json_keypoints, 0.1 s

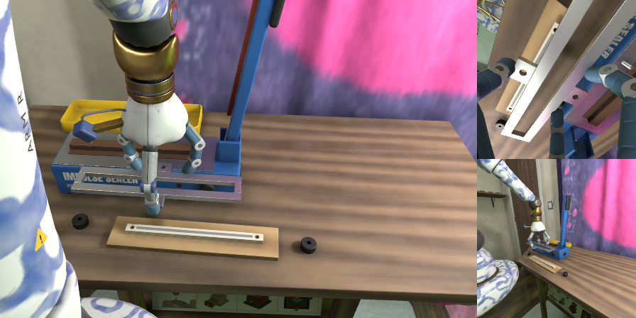R 387 21 107, 1 2 -100, 99 16 2, 81, tips 0 -59 146, 37 23 146, -37 22 147. Base. Camera -34 -162 527, 75 12 -65, 18 -98 3
{"arm": {"points": [385.5, 19.0, 227.1, 337.3, 13.5, 106.2, 437.0, 29.3, 108.0], "thumb": [0.0, -58.7, 146.3], "index": [37.2, 23.0, 146.2], "middle": [-36.7, 22.4, 146.6]}, "base": [0.0, 0.0, 0.000]}

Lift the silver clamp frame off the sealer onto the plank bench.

{"arm": {"points": [380.7, -39.4, 217.8, 339.6, -43.3, 97.3, 424.2, -29.9, 98.5], "thumb": [0.0, -40.1, 145.5], "index": [32.7, 11.5, 144.9], "middle": [-32.3, 9.2, 144.6]}, "base": [-0.2, 0.0, 0.000]}
